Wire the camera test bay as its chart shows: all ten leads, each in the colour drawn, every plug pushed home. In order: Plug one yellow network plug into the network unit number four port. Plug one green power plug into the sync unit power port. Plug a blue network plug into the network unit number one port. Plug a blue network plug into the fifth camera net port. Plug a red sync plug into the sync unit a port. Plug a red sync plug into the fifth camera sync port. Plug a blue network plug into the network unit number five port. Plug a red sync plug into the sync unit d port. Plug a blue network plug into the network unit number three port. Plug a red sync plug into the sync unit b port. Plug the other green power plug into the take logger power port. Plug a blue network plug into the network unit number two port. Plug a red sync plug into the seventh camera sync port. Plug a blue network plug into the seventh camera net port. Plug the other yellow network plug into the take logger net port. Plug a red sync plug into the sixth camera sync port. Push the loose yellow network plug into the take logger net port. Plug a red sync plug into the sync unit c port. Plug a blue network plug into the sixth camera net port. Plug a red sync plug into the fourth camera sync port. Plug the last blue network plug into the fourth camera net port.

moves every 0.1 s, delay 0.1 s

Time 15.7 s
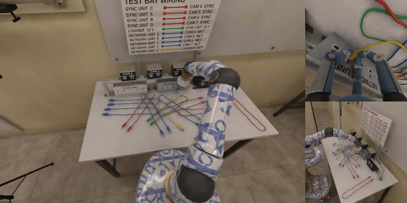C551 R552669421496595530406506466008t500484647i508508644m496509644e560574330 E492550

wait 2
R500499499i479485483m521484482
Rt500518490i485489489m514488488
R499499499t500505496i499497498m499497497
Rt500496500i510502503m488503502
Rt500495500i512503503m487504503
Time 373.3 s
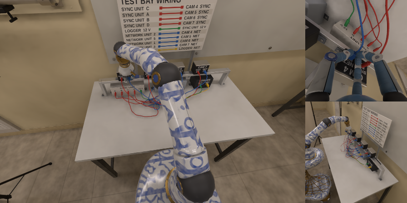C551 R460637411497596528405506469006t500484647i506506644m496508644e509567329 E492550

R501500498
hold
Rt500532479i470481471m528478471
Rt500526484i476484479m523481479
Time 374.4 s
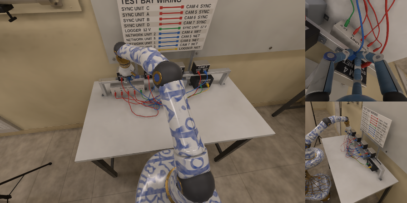C551 R461637410497596528405506469014t500481646i510508644m491510644e510566327 E492550

R501496497t500496501i514504503m487503503
R501496497t500499500i504501501m489501502
Rm492500501
Ri497500500m494499501
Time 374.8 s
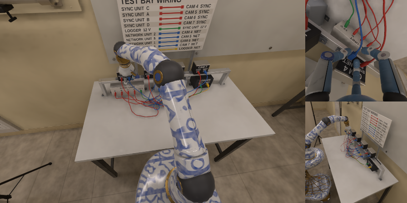C551 R461635408497596528405506469030t500478646i520511647m479512647e511564327 E492550

hold
Ri499500500m497498501
R501495494
R502487482m498498500
R507482471499500500500m502500499
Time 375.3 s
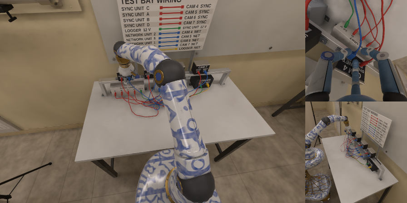C551 R461633405497596528405506469030t500479646i519511647m477510648e512561324 E492550

R513483468m504500499e518474478
R522489470497500500500
R532495474496500500500m503500500
R543500480495500499500
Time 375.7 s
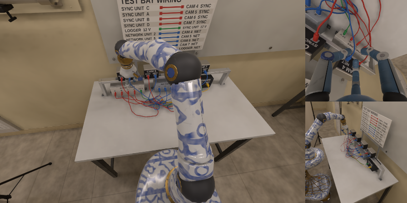C551 R470628393497596526405505469028t500479646i519511647m480510647e520550314 E492550

R552505486494500499500
R556509490493500499500
R558510491492500499500
R554509492493500499500
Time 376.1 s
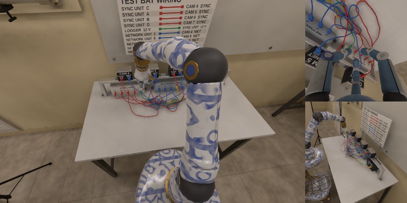C551 R492631387497598518405503469027t500479646i519511647m481511647e531545309 E492550

R548507493494500499500
R537506494495500499500
R526504496
R515502498498500499500
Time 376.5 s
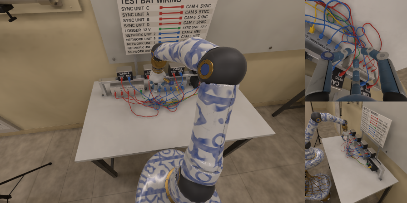C551 R507634384498599512405502468027t500479646i519511647m481511647e536544307 E492550

hold
R502500500
hold
hold
R523499493t500494501i505503500m495503500
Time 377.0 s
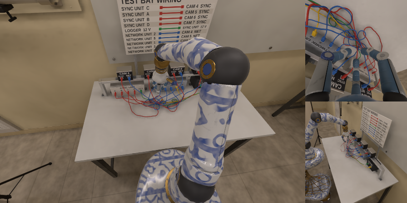C551 R509634384499599510405502468027t500479646i519511647m481511647e537544306 E492550

R546498486501500500500t500489501i509505500m491506500
R559497482t500490500
R558497484501500500500
R558498487
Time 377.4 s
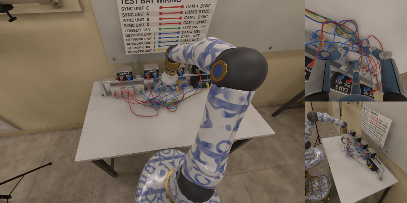C551 R525634379498599512405502468044t500469647i526515647m475515647e541541299 E492550

R559499489t500499500i502501500m498501500
R559500493t500494500i506504500m494503500
R559501497501500499500t500491500i508504500m492504500
R560501499t500493500
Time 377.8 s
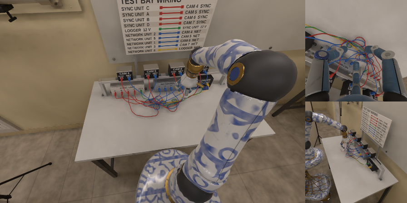C551 R552633374498599512405502468055t500464647i531518647m469518647e549539292 E492550

R560501499
R560501500
R559502500
R553502500
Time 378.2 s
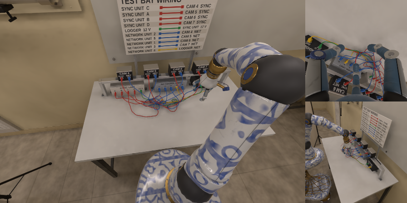C551 R574634374498599513405502468066t500459647i535520647m465520647e555541293 E492550

R546501500
R533500500501500500500
R521500500
R510500500
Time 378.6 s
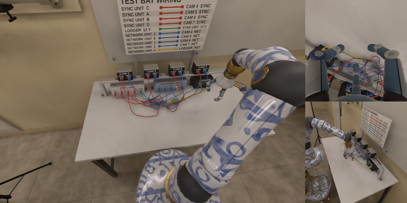C551 R594634373497599513405502468066t500459647i536520647m465521647e565546295 E492550

hold
hold
hold
hold
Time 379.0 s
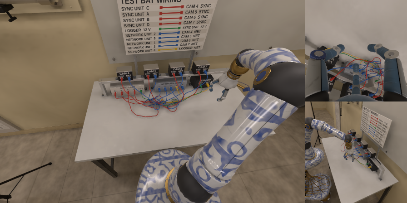C551 R595634374498599514405502468066t500459647i536520647m465521647e565546295 E492550

hold
R499500500
hold
hold
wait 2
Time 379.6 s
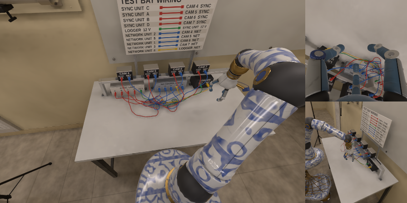C551 R595634374498599514405502468066t500459647i536520647m465521647e565546295 E492550

hold
hold
hold
hold
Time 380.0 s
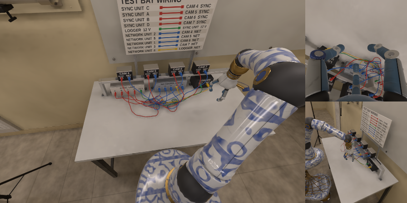C551 R595634374498599514405502468066t500459647i536520647m465521647e565546295 E492550

hold
